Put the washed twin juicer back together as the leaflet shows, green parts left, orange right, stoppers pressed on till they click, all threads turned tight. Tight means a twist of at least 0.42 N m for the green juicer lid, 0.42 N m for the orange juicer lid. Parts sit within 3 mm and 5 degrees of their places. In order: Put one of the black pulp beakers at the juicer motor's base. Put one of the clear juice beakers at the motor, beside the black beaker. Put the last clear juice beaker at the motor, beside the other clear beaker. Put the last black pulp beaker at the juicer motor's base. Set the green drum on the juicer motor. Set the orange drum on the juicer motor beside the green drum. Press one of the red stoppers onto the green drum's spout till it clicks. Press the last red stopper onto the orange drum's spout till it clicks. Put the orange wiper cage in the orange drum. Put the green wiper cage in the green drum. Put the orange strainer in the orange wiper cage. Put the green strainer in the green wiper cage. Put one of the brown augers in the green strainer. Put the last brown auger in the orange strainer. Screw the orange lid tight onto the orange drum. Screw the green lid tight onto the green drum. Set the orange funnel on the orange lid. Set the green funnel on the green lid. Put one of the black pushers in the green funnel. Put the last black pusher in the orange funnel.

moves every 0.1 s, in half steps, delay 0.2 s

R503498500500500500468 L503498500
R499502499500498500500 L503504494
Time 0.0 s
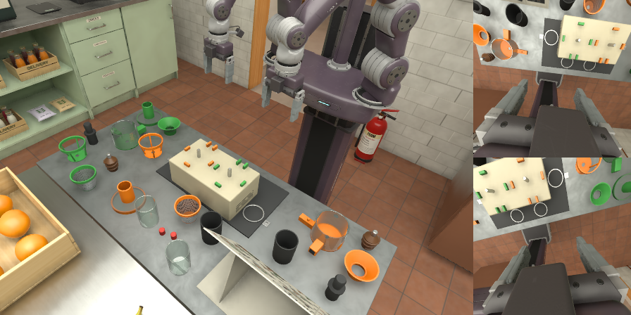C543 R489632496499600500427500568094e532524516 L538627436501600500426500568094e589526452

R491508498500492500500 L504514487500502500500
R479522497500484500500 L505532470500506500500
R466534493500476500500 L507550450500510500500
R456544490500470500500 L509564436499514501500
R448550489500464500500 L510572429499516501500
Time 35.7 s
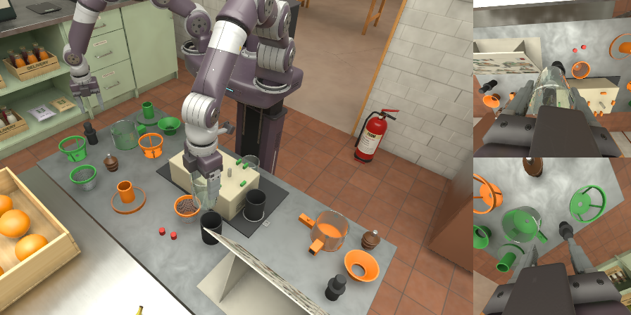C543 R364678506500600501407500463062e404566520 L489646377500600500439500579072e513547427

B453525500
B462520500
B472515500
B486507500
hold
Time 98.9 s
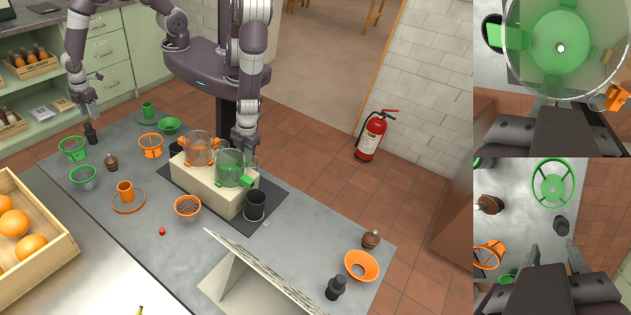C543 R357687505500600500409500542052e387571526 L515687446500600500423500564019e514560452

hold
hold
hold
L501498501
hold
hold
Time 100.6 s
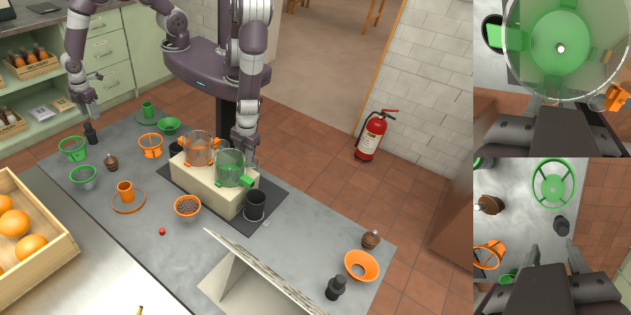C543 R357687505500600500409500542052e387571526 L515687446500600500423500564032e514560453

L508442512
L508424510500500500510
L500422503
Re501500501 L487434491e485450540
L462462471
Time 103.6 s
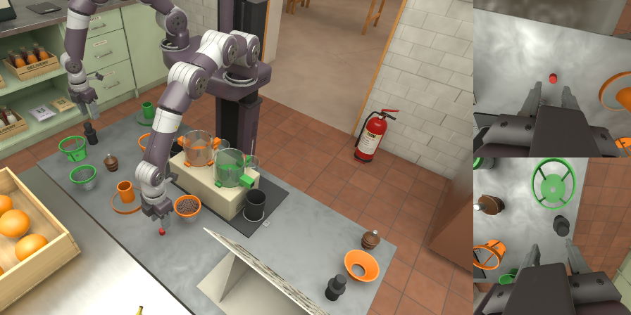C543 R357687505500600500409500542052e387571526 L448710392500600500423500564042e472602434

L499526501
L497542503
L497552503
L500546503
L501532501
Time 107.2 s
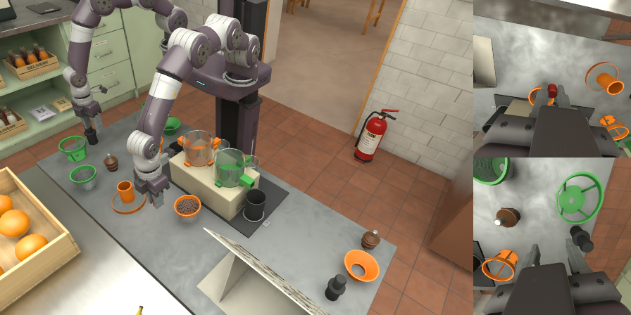C543 R363693491500600500409500542052e391577517 L447684392500600500423500564019e474581438

hold
B498502500
B491509500
B481518500
L509496502 B472527501
B465535501
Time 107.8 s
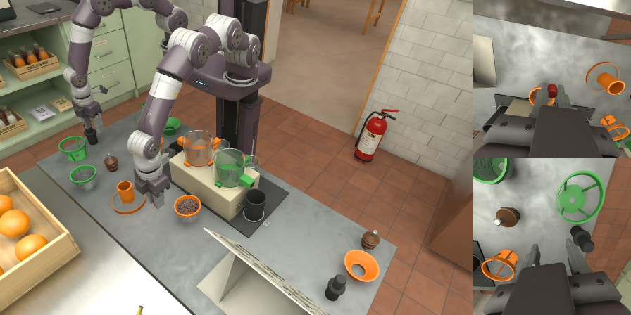C543 R364693491501600500409501542052e393577517 L448685392501600500423500564019e476581438

B459541501
B457543501
B456543501
B458541501
B461538501
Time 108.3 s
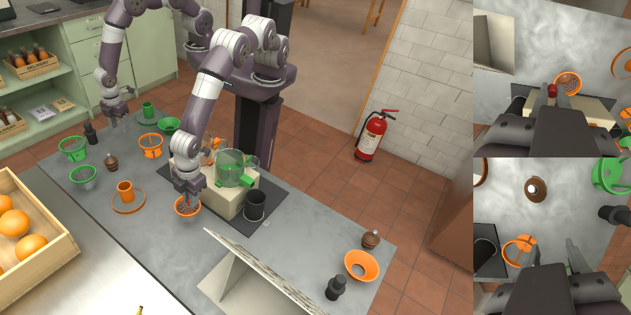C543 R393693492500600500409500542052e420577518 L477684393500600500423500564019e503581439

B468532501
B476524500
R496500502 B485514500
hold
hold
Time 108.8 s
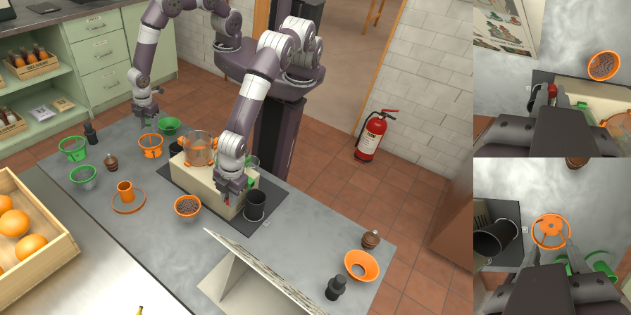C543 R420692493500600500409500542052e446577519 L504684394500600500423500564019e529581440

hold
hold
hold
hold
hold
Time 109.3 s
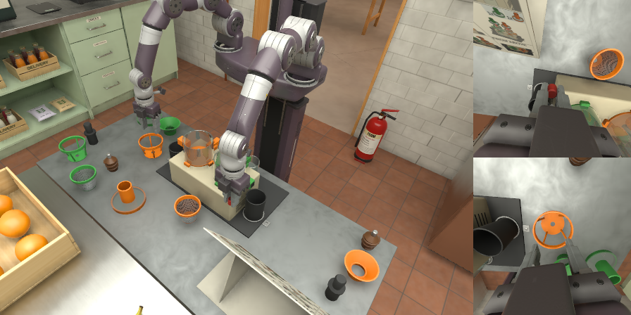C543 R420693494500600500409500542052e448577519 L505685395500600500423500564019e531581441

hold
L499484504
L499468510
L496444529
L491428549
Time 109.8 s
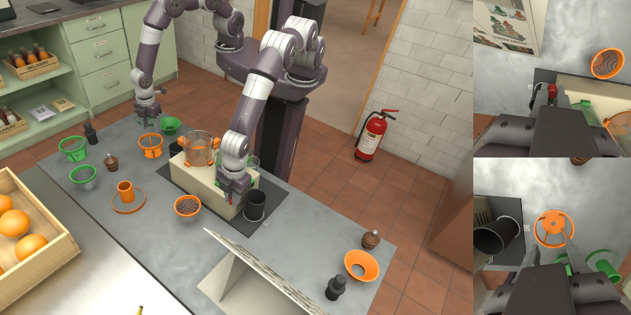C543 R420693494500600500409500542052e448577519 L505683395500600500423500563019e531580441

L485428570
L480440587
L476464603
L477486609
L475496610
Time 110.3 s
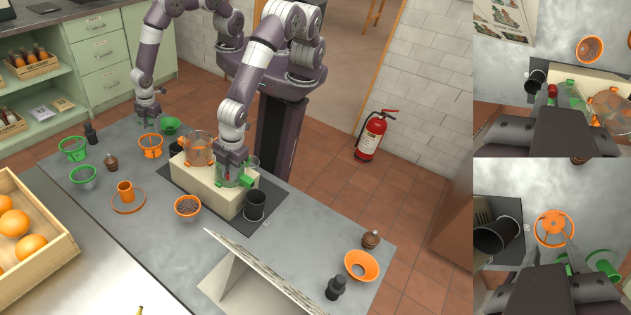C543 R421693494500600500409500542052e448577519 L502667409500600499423501563019e532563452

L474500612
L474500614
L474500614
L475502613
L475502613
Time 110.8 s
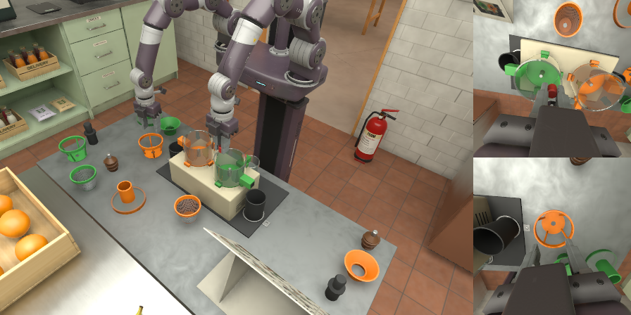C543 R420693494500600500409500542052e448577519 L495666437501600499423501563019e528554468

L477502609
L478504602
L484514577
L490528550503498503500
L496552526
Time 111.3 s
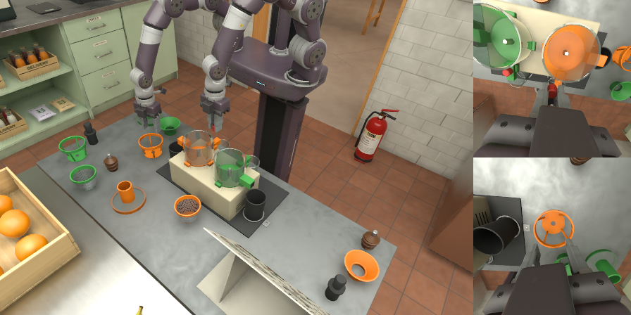C543 R420693494500600500409500542052e448577519 L488667466501600499423501563019e523551483

L499566510501500501500
L501556501
L501538501
L501520501
hold
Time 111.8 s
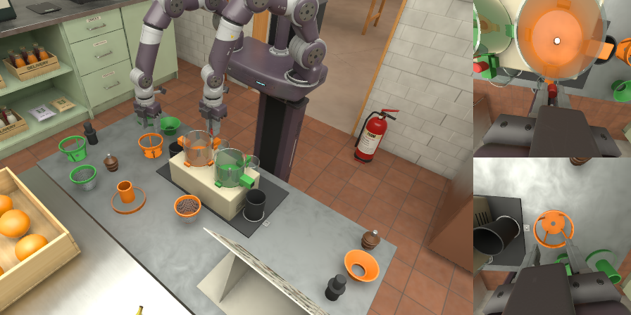C543 R420693494500600500409500542052e448577519 L487679472501600500422500563019e516559484

hold
L503500500
hold
hold
hold
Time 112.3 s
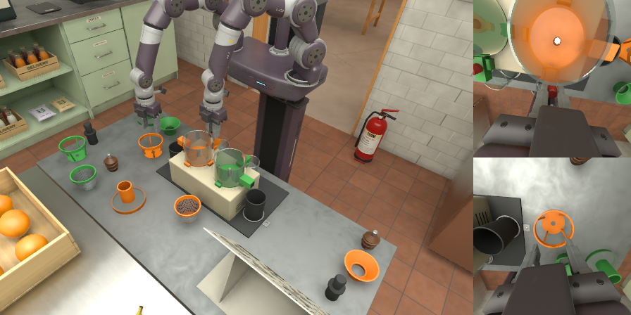C543 R420693494500600500409500542052e448577519 L487682472500600500422500563019e515561483

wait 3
L504500501
hold
hold
L503498500
hold
L501500499
L501502496
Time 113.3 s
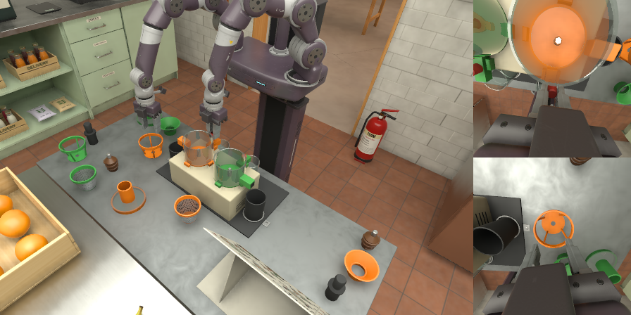C543 R420693494500600500409500542052e448577519 L487682472500600500422500563019e515561483

L504506493
L504506493
L504506493
L503508494
L501510499
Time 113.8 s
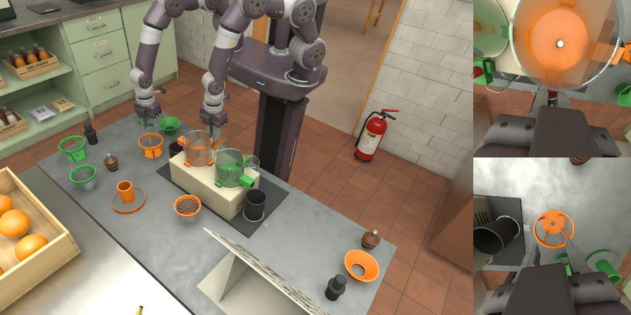C543 R420693494500600500409500542052e448577519 L487684471500600500422500563019e514563482

L501510501
L501510501
L503510500
L503508500
L503514500
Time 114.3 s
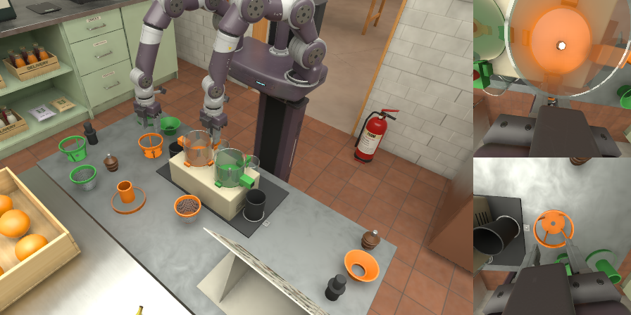C543 R420693494500600500409500542052e448577519 L487687470500600500422500563019e513565481

L503516500
L501500499
L503498500
hold
hold
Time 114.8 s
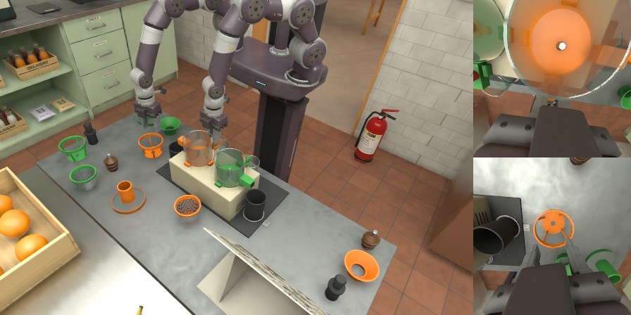C543 R420693494500600500409500542052e448577519 L487687470500600500422500563019e513565481

hold
hold
L501498501
L501498501500500500513
hold
hold
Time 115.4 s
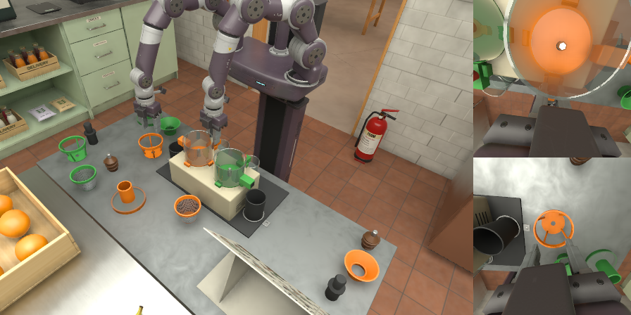C543 R420693494500600500409500542052e448577519 L487687470500600500422500563019e513565481

hold
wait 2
R499508499 L504486504
R494518497 L509472508
R491520498 L516456506
R493518496 L524450500500498500510
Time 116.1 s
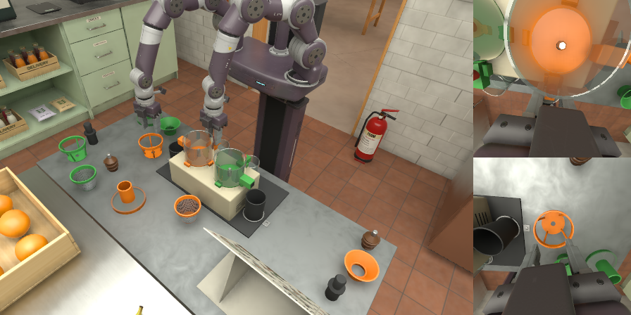C543 R420694494500600500409500542052e448578519 L487686471500600500422500563032e513564482

R497512497 L545466484500494500500
R500504500 L566488466501490499500
L586498454501486499500
L597500450500484500500
L604500451499484499500
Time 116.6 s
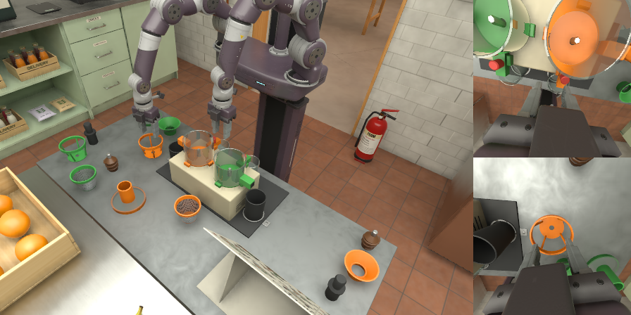C543 R418698493501600500409500542052e446582518 L496677468500600500420500560042e522556481

L603500456499484499500
L604500460499484499500
L607500463500484497500
L609502467500484497500
L610500468497482497500
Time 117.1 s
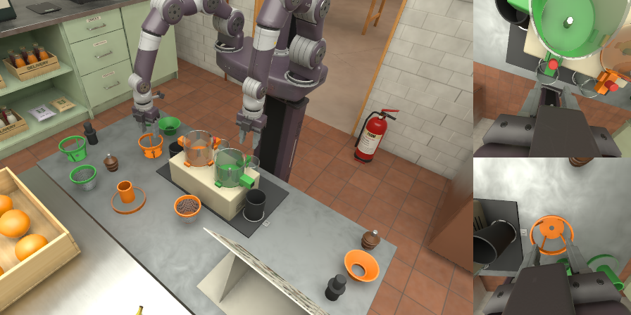C543 R418698493500600500409500542052e446582518 L522677455499600500412499548042e537553470

L611500474497482497500
L612500478500484497500
L614500482500484497500
L614498485499482499500
L614498491499482499500
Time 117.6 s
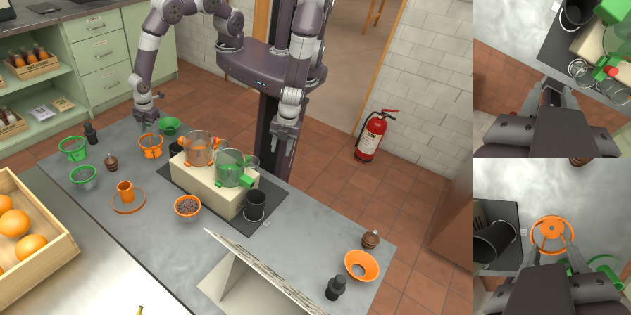C543 R418698493500600500409500542052e446582518 L551678448499600500406499534042e555552461

L616498495500482497500
L615500502500484497500e578506506
L615498505501484499500e577506513
L615498507500484497500e576504521
L614498512500484497500e572506519
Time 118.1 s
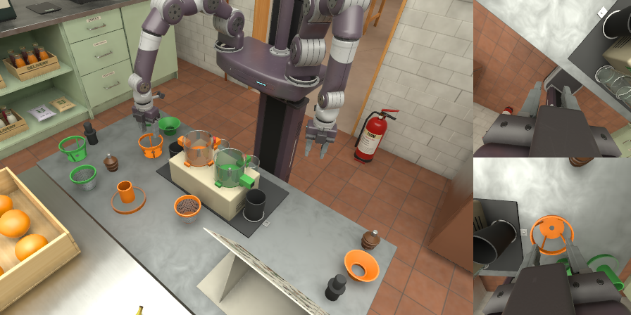C543 R418698493500600500409500542052e446582518 L580678445499600500402499519042e577552459

L613498516500484497500e569508522
L614498520500482497500e566508525
L613500525500484497500e563510525
L610500528501484496500e559512527
L599500528501486496500e551512525
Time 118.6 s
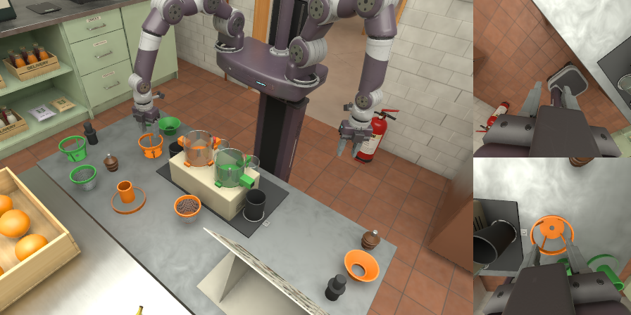C543 R418698493500600500409500542052e446582518 L609678448499600500400499504042e597554465

L582498526501488499500e542512522
L560498520501490499500e529508516
L538500515e517506508
R499500501 L522498509500498497500e509502505
Le503502503
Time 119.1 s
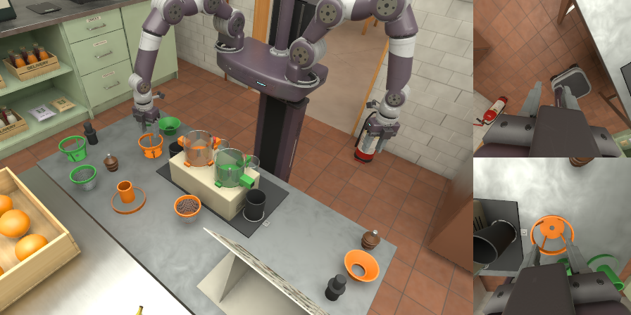C543 R418698493500600500409500542052e446583518 L632678454499600500400499492042e610557472

L503498503
hold
hold
hold
hold
L496500504
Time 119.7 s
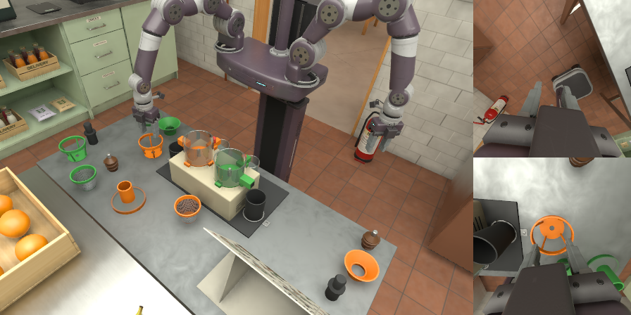C543 R418698492500600500409500542052e446583518 L635678455500600500400500491042e611557472

hold
hold
hold
R499508501
R497520500
R499532499
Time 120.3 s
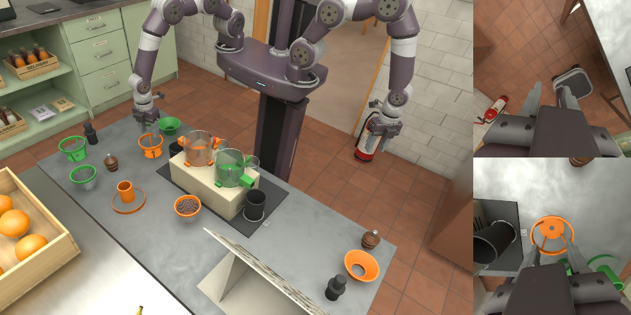C543 R418698493500600500409500542052e446583518 L635678455500600500400500491042e611557472

R499540499
R497534497
R497522500
R500510503
R500504503499500501526
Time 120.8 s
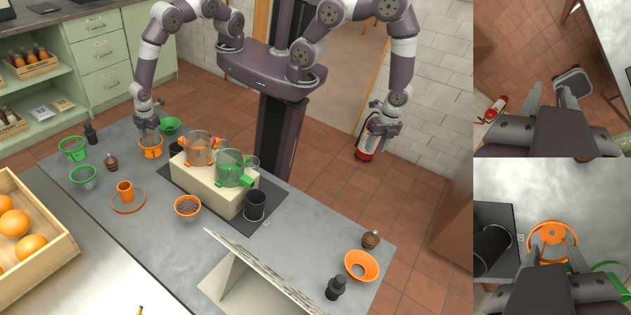C543 R418706492500600500409500542052e444590517 L635678455500600500400500491042e611557472

R500502503
R500502503500500500500
hold
hold
hold
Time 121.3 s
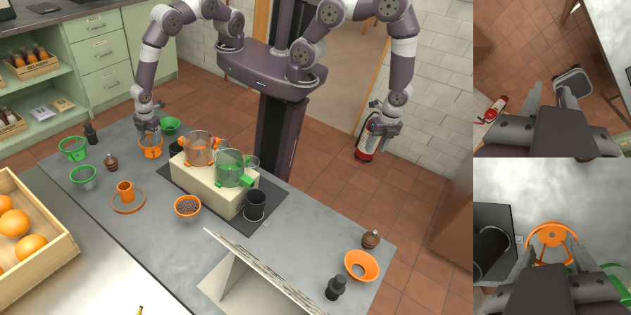C543 R418708492500600500409500542071e444592516 L635678455500600500400500491042e611557472

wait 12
R500500503
R500488503
R501470501
R506442497
R514420491500502500500
R526406483500504500500
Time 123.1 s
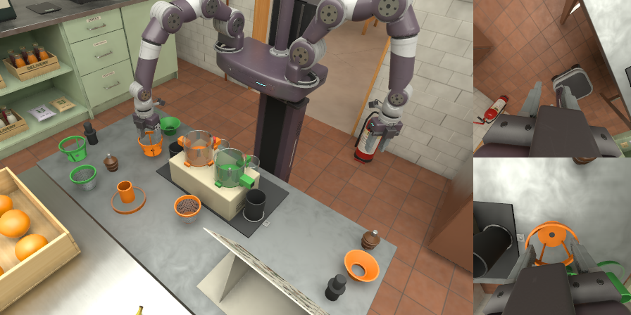C543 R418704492500600500409500542071e445589517 L635678455500600500400500491042e611557472

R537402477501504499500
R544404473501506499500
R547408470501506499500
R551410465499506499500
R556412462499506499500
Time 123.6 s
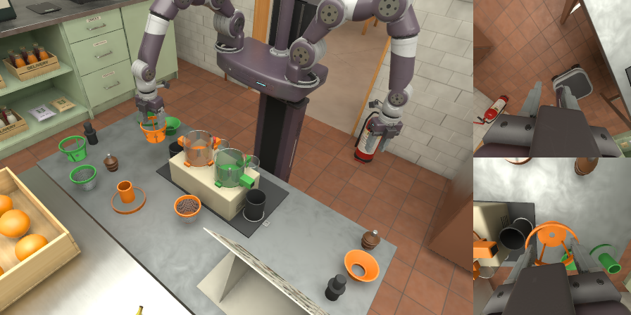C543 R427679486499600500411499546071e454570518 L635678455500600500400500491042e611557472

R560418460501508499500
R563420457501508499500
R569428454500508497500
R573438450500510497500
R578448447501510499500
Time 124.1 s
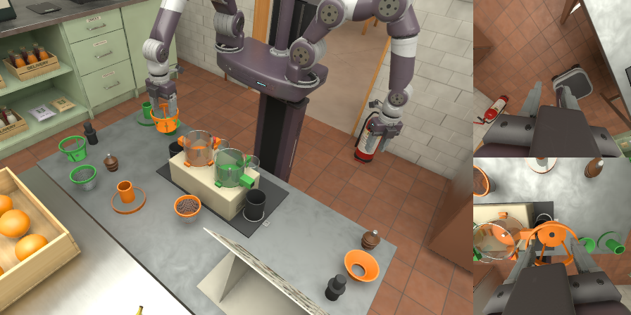C543 R443657475499600500414499551071e468556519 L635678455500600500400500491042e611557472

R582458445500510500500
R582470445499510499500
R580486445499510499500
R567520456499508499500
R551550468499506499500
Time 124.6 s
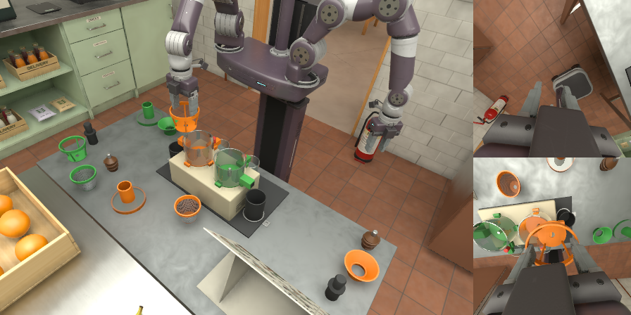C543 R464646460499600500419499559071e481552516 L635678455500600500400500491042e611557472

R529570483
R511572494499502499500
R503556500
R500538503
R499518501
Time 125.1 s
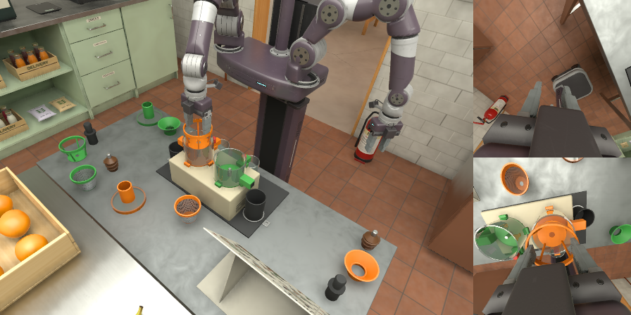C543 R473661453500600500422500563071e485560507 L635678455500600500400500491042e611557473

R500508503
R500502503500500500500
hold
R499498501
hold
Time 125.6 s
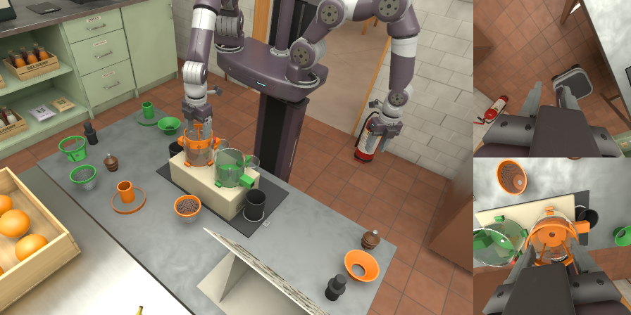C543 R473665453500600500422500563071e484564505 L635678455500600500400500491042e611557473

hold
hold
hold
hold
R497498503
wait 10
R500500503
R499504504
R497508506
R496510504
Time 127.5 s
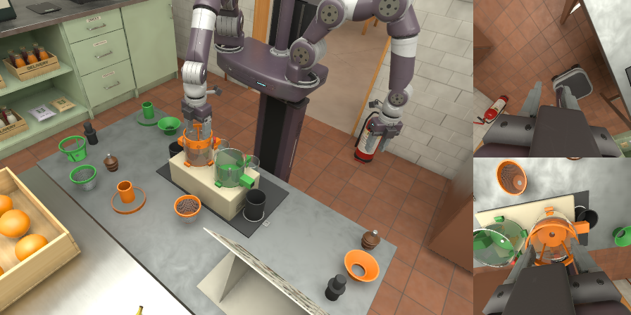C543 R473665453500600500422500563071e484564505 L635678455500600500400500491042e611557473

R497510503
R500510503
R500510503
R500510503
R499510501
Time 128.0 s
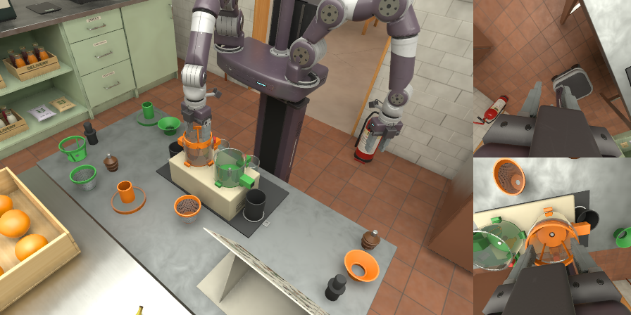C543 R473668454500600500422500563071e484565505 L635678455500600500400500491042e611557473

R499508501
R500508503
R500510503
R500510503
R499510504
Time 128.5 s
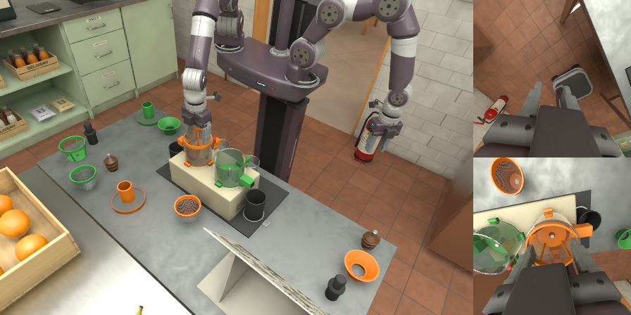C543 R473671454500600500422500563071e484567504 L635678455500600500400500491042e611557473

R499510501
R499510501
R499510501
R500510503
R500506503
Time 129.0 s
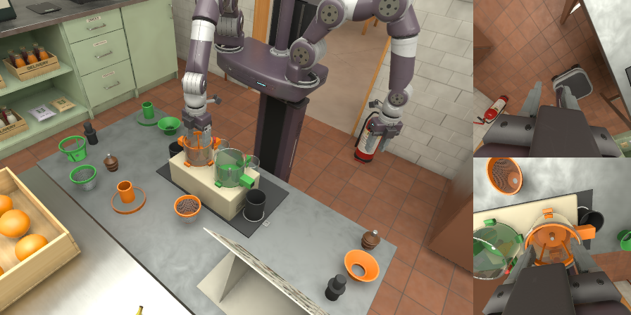C543 R473674454500600500422500563071e483569502 L635678455500600500400500491042e611557473

hold
hold
hold
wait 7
R500502503500500500490
R500500503500500500490
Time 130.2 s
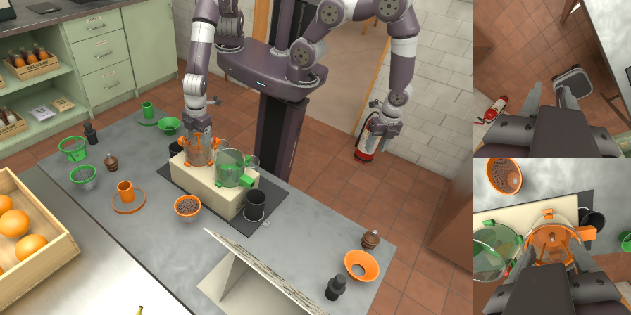C543 R473675454500600500422500563071e483570502 L635678455500600500400500491042e611557472

R500498503500500500493
hold
hold
hold
hold
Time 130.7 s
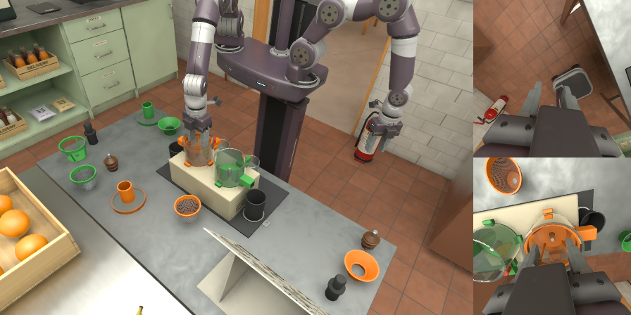C543 R473675454500600500422500563053e484570502 L635678455500600500400500491042e611557473

hold
R499486501 L501498501
R497472503 L504498501
R489462509 L504498501
R477462517 L503498503
R452476532
R428492546
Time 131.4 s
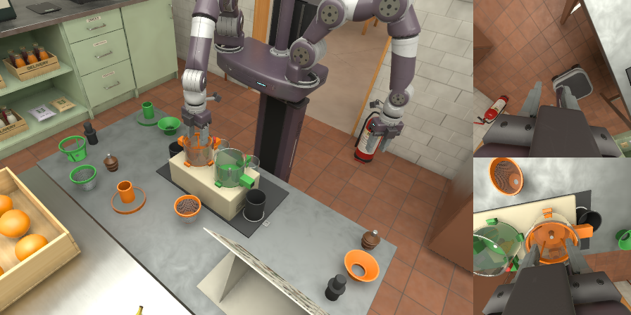C543 R472670454500600500422500563053e483566504 L636678455500600500400500491042e611557472

R413500554
R409502558501498499500
R408500559
R408500559
R408500557
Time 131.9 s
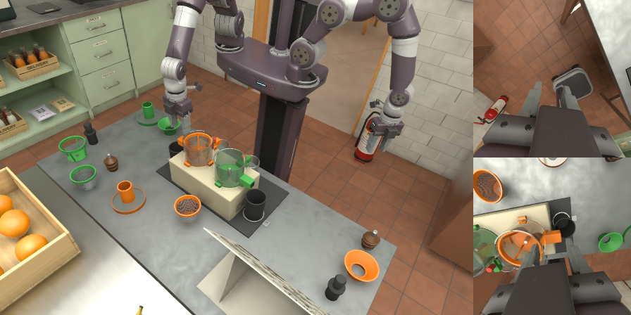C543 R453668466501600500422501562053e473562511 L636678455500600500400500491042e611557473

R406502558
R405502560
R405502560
R407502561
R405500560500498503500
